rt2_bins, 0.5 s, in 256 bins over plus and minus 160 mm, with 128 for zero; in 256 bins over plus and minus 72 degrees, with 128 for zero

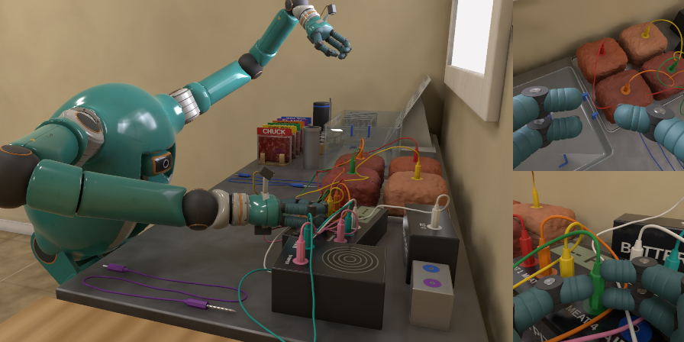R 664 -237 71, 89 46 -6, 46 -88 9, 3, tips 0 -12 130, 12 9 131, -12 9 131. L 593 294 349, 66 -35 -66, -48 -88 0, 22, tips 0 20 130, 12 -20 131, -12 -19 130. Base. Camera 803 -980 346, -34 91 -26, 94 34 -1

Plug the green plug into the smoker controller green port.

0 129 129 141 129 126 129 255 128 128 128 128 128 128 128 128 128 128 128 128 128 128 128 210 128 128 128 128 128 128 128 128 128 128 128 128
